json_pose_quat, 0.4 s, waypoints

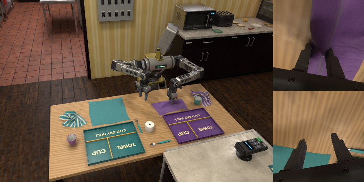R 444 -292 142, 0 0 -100, 91 41 1, 50. L 422 -18 17, 0 0 -100, 100 -1 0, 29. Base. Camera 1708 -798 1178, -77 27 -58, 30 95 4
{"right": {"position": [0.444, -0.292, 0.142], "rotation": [0.001, 0.542, 0.840, 0.003], "gripper": 0.050}, "left": {"position": [0.422, -0.018, 0.017], "rotation": [0.003, -0.710, -0.704, -0.001], "gripper": 0.029}, "base": [0.000, 0.000, 0.000]}

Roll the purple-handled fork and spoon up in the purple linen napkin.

{"right": {"position": [0.444, -0.291, 0.142]}, "left": {"position": [0.428, -0.015, 0.042], "rotation": [-0.002, -0.710, -0.704, -0.001], "gripper": 0.025}}
